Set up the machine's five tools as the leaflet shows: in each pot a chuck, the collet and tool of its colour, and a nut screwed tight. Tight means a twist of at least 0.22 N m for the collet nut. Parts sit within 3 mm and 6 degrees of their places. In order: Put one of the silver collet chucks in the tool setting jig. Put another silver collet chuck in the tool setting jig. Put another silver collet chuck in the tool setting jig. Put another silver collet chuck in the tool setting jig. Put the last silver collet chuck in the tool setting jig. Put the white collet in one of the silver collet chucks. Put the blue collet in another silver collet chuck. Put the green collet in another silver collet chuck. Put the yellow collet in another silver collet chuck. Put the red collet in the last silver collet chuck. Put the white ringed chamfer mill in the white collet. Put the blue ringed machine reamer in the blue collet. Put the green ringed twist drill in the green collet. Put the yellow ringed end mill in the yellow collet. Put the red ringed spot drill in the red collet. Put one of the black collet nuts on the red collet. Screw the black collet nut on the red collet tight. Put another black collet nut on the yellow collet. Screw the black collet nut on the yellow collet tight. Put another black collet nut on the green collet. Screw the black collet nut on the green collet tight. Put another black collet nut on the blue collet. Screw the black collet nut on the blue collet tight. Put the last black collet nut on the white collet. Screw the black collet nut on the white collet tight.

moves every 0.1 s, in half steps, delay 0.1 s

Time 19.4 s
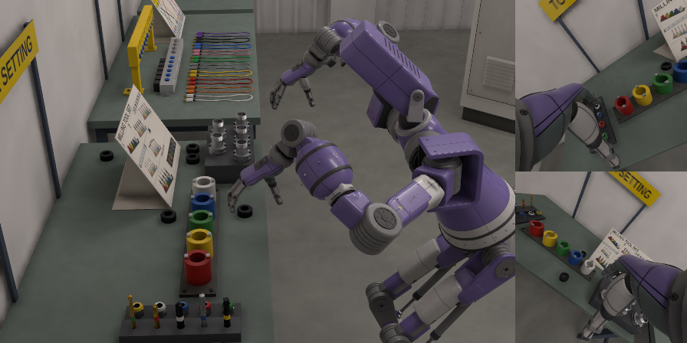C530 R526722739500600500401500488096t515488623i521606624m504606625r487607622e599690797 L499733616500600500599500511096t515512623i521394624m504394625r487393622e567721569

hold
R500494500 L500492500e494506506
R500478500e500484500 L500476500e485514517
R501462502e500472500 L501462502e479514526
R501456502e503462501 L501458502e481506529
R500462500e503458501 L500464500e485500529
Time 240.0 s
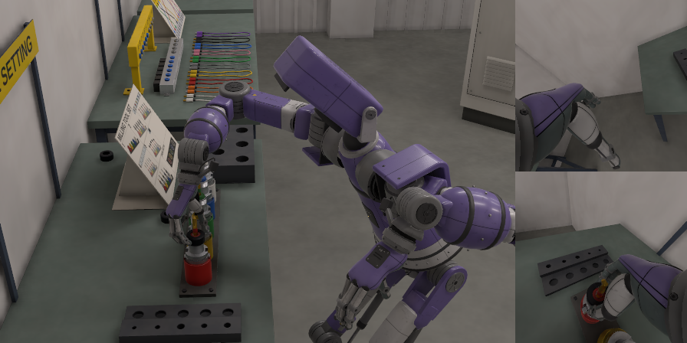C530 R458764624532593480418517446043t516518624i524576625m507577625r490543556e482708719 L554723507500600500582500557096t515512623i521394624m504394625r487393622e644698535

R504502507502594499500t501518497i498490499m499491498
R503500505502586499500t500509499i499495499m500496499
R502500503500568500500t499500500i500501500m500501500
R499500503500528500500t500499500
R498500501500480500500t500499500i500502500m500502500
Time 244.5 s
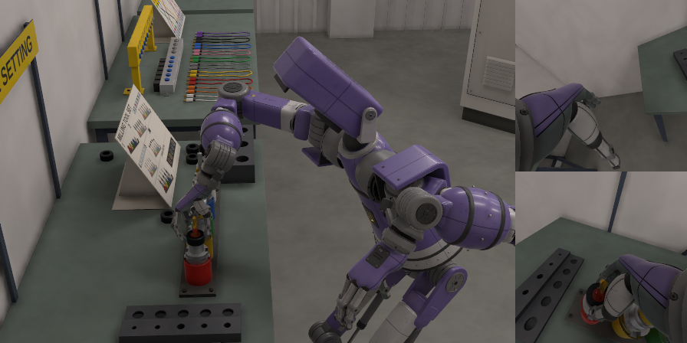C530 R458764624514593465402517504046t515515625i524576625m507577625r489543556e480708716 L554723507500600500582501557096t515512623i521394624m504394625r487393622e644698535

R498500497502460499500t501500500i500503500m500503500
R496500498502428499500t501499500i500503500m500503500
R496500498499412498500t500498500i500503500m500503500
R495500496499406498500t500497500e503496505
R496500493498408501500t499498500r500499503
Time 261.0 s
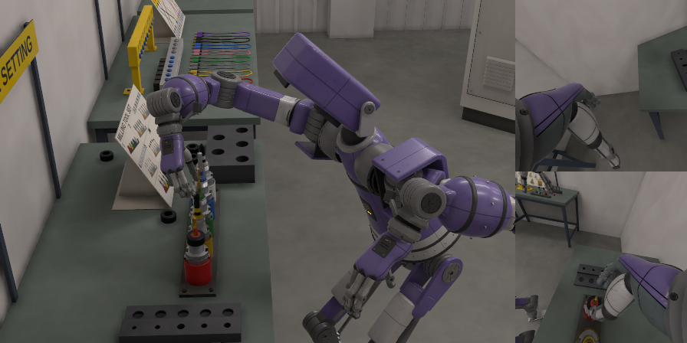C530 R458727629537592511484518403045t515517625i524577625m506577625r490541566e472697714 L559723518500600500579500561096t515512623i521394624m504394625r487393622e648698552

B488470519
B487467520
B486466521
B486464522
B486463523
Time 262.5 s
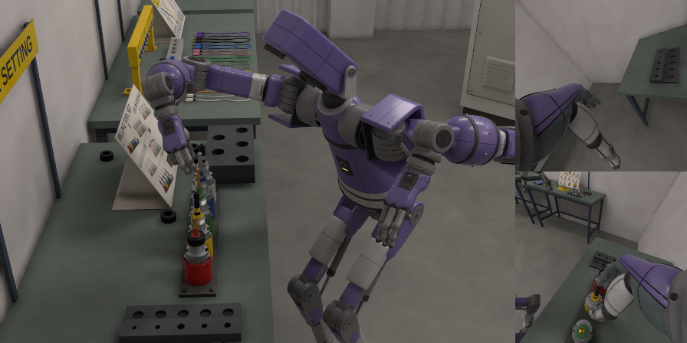C530 R454727660533592520509518402045t515517625i524577625m506577625r490541566e447697745 L580723577500600500562500579096t515512623i521394624m504394625r487393622e658698633

B488470519
B489472518
B490474516
B491478514
B492481512
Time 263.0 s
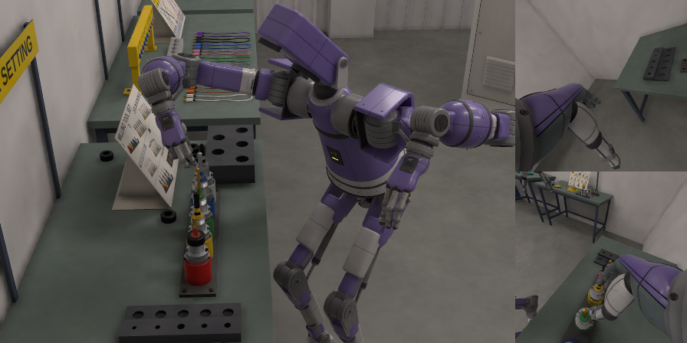C530 R451727668531592522516518403045t515517625i524577625m506577625r490541566e439697752 L583723594500600500556501583096t515512623i521394624m504394625r487393622e657698654

B494484510
B495487507
B496491506
B498495504
hold
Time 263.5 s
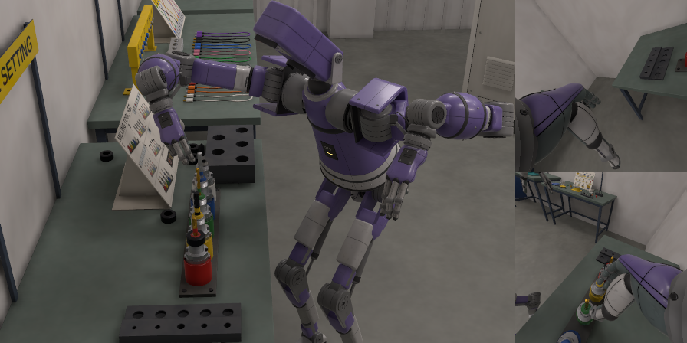C530 R450727672531592523519517403045t515517625i524577625m506577625r490541566e436697755 L584723602500600500554500584096t515512623i521394624m504394625r487393622e656698662

hold
hold
hold
R498502501
R488512508499492498500t500494500i500506500m500506500
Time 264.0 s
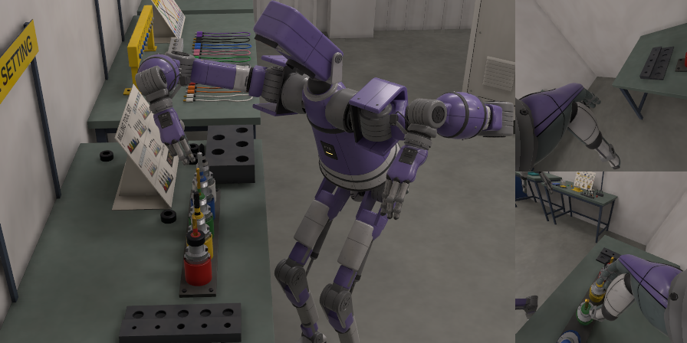C530 R450727671531592523519518403045t515517625i524577625m506577625r490541566e436697755 L584723601500600500554500584096t515512623i521394624m504394625r487393622e656698662

R476526515499484498500t500490500i500509500m500509500
R465542520496472498500
R460552526496460498500
R459560529495452496500
R461564528497448495500i500501500
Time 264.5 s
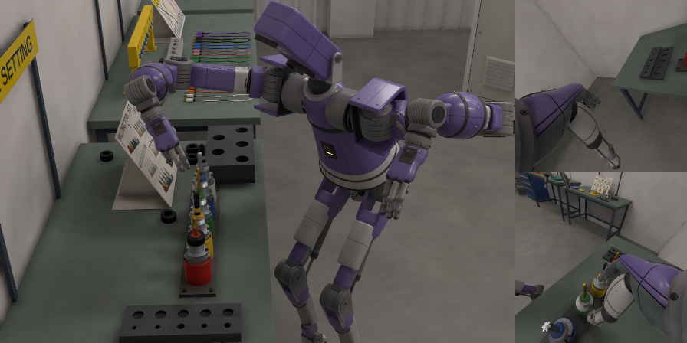C530 R442737676526593527542514410063t515507625i524586625m506586625r490541566e435704753 L584723601500600500554500584096t515512623i521394624m504394625r487393622e656698662

R464568526497446495500e498528461
R470566524497444495500e501524457
R475568523497442492500e504528450
R478566521497444492500e506530451
R480568520498444494500e509528447
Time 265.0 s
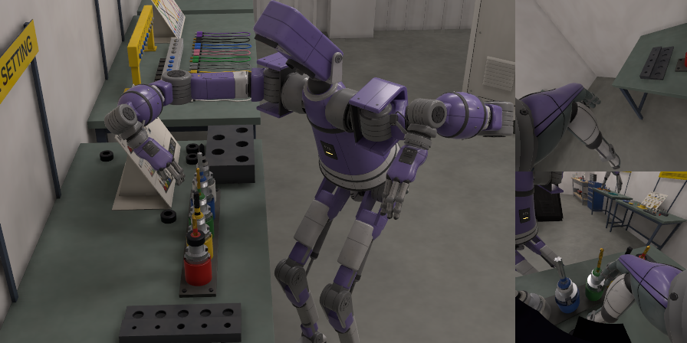C530 R433755683517592535582507443064t515507625i524586625m506586625r490541566e435712742 L584723601500600500554500584096t515512623i521394624m504394625r487393622e656698662

R481574522500444496500
R485578521501444494500
R488582522501446494500
R493576519501454494500
R496568517502462496500
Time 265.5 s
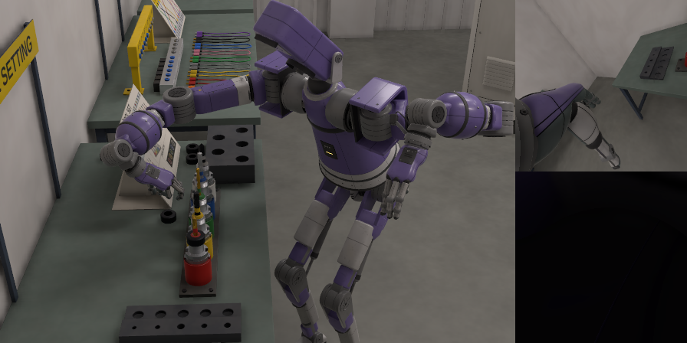C530 R428776690503592540599501489064t515507625i524586625m506586625r490541566e439722730 L584723601500600500554500584096t515512623i521394624m504394625r487393622e656698662

R499556513502474499500
R499538510500486500500
R499518506
hold
hold
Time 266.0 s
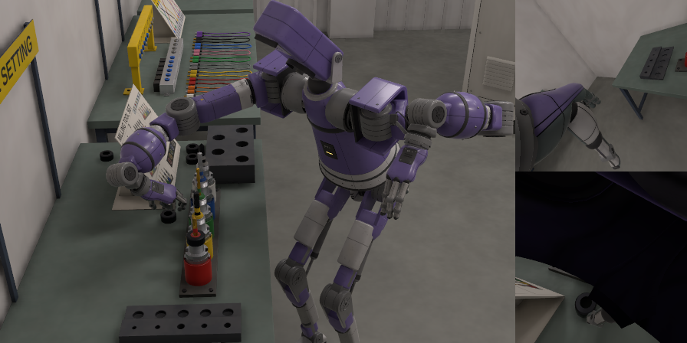C530 R428786692498591541600500505064t515507625i524586625m506586625r490541566e441726727 L584723601500600500554500584096t515512623i521394624m504394625r487393622e656698662

hold
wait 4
R501500497
hold
hold
hold
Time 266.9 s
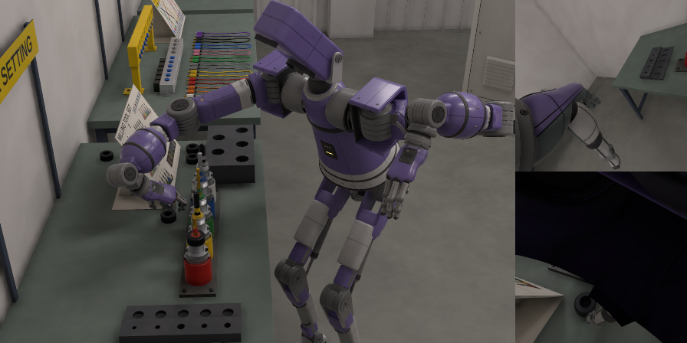C530 R428786692498591541600500505064t515507625i524586625m506586625r490541566e441726727 L584723601500600500554500584096t515512623i521394624m504394625r487393622e656698662

R498514511t500504500i500496500m500497500
R494528520500498500500t500505500i500497500
R495538522t500501500i500498500m500498500e498510511
R497544521t500504500i500496500m500496500e498512508
R497540518t500504500i500495500m500495500
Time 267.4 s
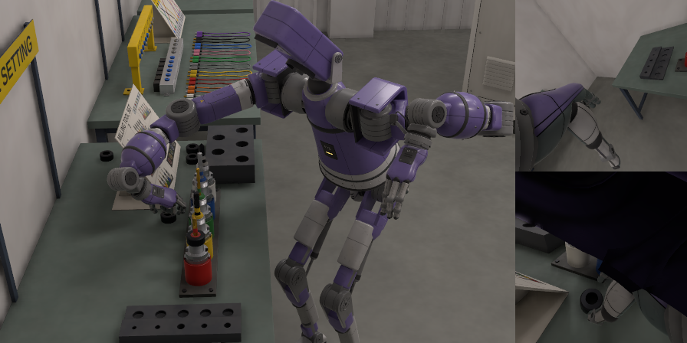C530 R427794696497591541600500506057t515510625i524583625m506583625r490541566e440729729 L584723601500600500554500584096t515512623i521394624m504394625r487393622e656698662

R500532514t500504500i500495500m500495500
R501518509t500504500i500495500m500495500
Rt500504500i500495500m500495500
Rt500504500i500495500m500495500
Rt500502500i500499500m500499500
Rt500510498i499496499m500496498r500500499
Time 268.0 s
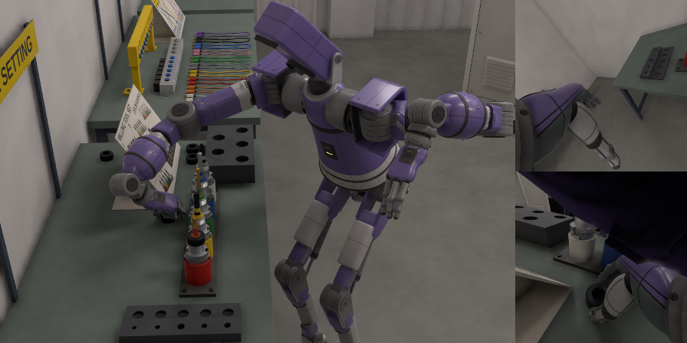C530 R427798698498591541600500506045t515515625i524576626m506575626r490541566e440731730 L584723601500600500554500584096t515512623i521394624m504394625r487393622e656698662

Rt501518497i499493499m500493498r500500497
Rt501521496i499491498m500491497
Ri499490498r500500497
R500500500t502520496i499488498m500489497r500500497
Ri499489498
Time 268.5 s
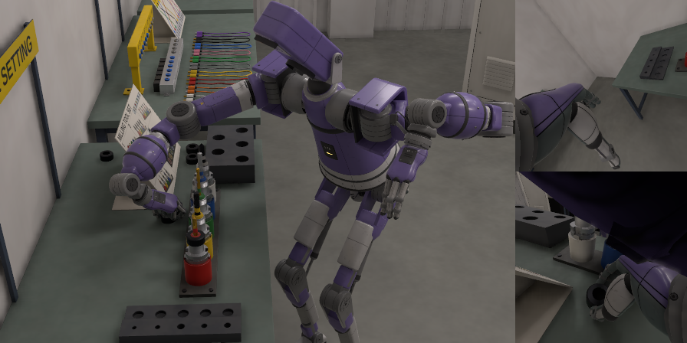C530 R427798698498591541600500506042t515517624i524575625m506575625r490541562e440731730 L584723601500600500554500584096t515512623i521394624m504394625r487393622e656698662

Rr500500497
hold
R500496500r500501497
R500478500500502500500
R499456498500508500500
R501432494500518500500t502521496r500501498
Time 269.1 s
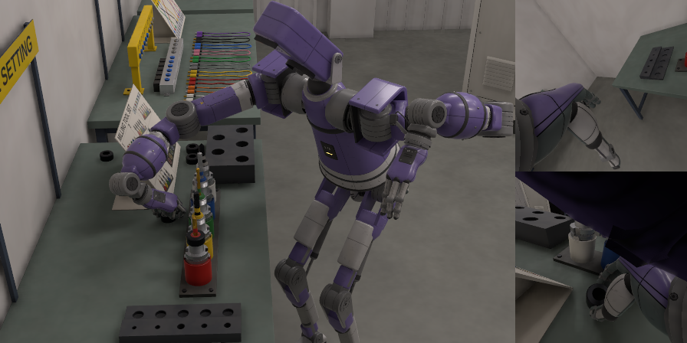C530 R427795698498591541600500505042t515517624i524575625m506575625r490542557e439729732 L584723601500600500554500584096t515512623i521394624m504394625r487393622e656698662

R505414490500526500500
R509402480500534500500e487456528
R513400475499542498500e488456529
R517402468499546498500e489460524
R520404461502550499500e492464522
